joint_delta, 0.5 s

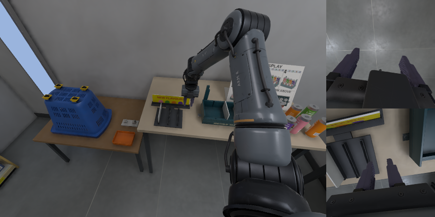R joints -22 128 -49 88 -15 36 3, 260 -734 925, 0 0 -100, -98 -22 0, 30. L joints 28 -5 -9 67 0 -96 9, 584 153 746, 0 0 -100, 0 -100 0, 94. Torso joints 387. Base. Head -70 45. Camera 187 -77 1523, 24 -67 -71, -94 -34 0

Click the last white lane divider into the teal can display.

R313527750417448528597500 L500500501499500501500500 B500500500
